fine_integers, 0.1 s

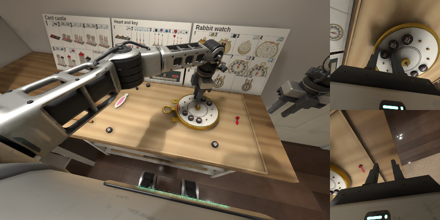R 438 -380 90, 0 0 -100, -20 -98 0, 35. L 512 -75 52, 0 1 -100, -97 -25 0, 35. Base. Head 10 53. Camera 113 13 439, 59 10 -80, 17 -98 0
43835,-37995,8993,31243,-3170,-22,3488,51161,-7501,5167,-24796,19226,60,3481,0,0,0,1754,9275

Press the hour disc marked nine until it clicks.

43839,-37996,8996,31243,-3169,-18,3488,51744,-7346,6043,-24813,19224,79,3481,-14,1,-2,1752,9274
